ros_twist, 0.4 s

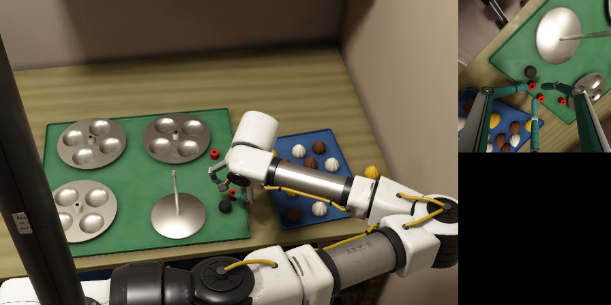R 494 -265 64, 30 12 -95, 89 33 32, 33, tips 0 -23 199, 20 11 200, -19 12 200. Base. Camera -328 -182 1164, 64 -6 -76, -8 -100 1

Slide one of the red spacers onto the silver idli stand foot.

twist: {linear: {x: 0.004, y: 0.001, z: -0.081}, angular: {x: 0.00, y: 0.00, z: 0.00}}
gripper: {position: 0.024}
thumb: {thumb_x: 0.000, thumb_y: 0.010, thumb_z: -0.002}
index: {index_x: -0.014, index_y: -0.010, index_z: -0.004}
middle: {middle_x: 0.015, middle_y: -0.009, middle_z: -0.004}
cmd_vel: {linear: {x: 0.000, y: 0.000}, angular: {z: 0.000}}
